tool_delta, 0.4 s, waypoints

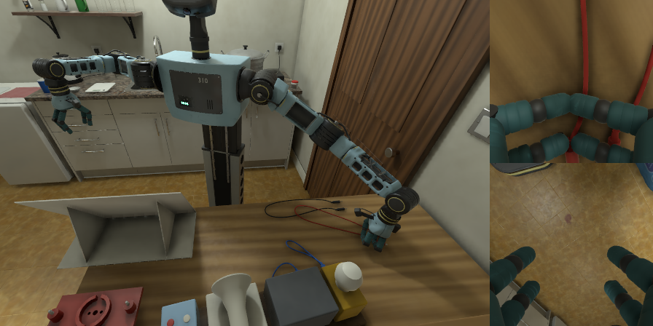R -684 436 809, -1 100 0, -49 0 -87, 64, tips 19 -40 131, 19 40 131, -19 40 131, -19 -39 131. L 448 692 454, -10 99 5, 42 0 91, 0, tips 19 4 110, 19 -7 111, -19 -9 109, -19 8 109. Base. Camera 697, 1 61 79, 100 -2 0

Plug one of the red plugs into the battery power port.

R500500500501501499501t500500500i500500500m500501500r500500500 L503500486500499500500t500496496i500507495m500504498r500495497 B500500500
